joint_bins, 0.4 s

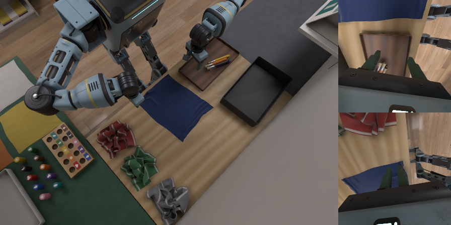R joints 104 69 -85 134 -94 91 -25, 349 -287 120, -5 -1 -100, -100 0 5, 16. L joints 106 30 -89 119 84 -90 -10, 391 84 111, -2 -1 -100, -99 16 2, 75. Torso joints 426. Base. Camera 721 -421 1004, -23 23 -94, 70 71 0

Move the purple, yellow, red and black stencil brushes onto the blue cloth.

130 139 131 125 126 127 115 37 128 164 126 127 126 136 75 174 128 128 128 128
